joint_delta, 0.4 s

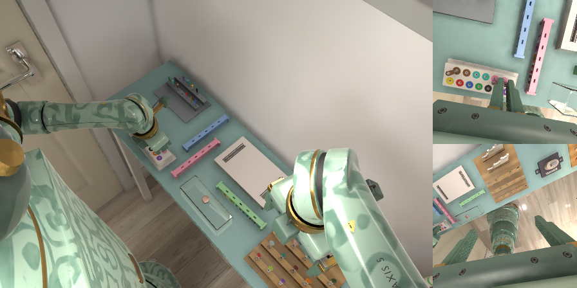R joints 113 31 -103 111 -105 98 -133, 397 -107 368, 0 0 -100, 0 -100 0, 110. L joints -10 40 -13 120 55 -99 69, 323 324 66, 24 4 -97, 19 -98 1, 7. Torso joints 440. Base. Camera 211 -181 932, 25 43 -87, 88 -48 1

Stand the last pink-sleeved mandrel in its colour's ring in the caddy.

L498496496490488514492497 B500500500
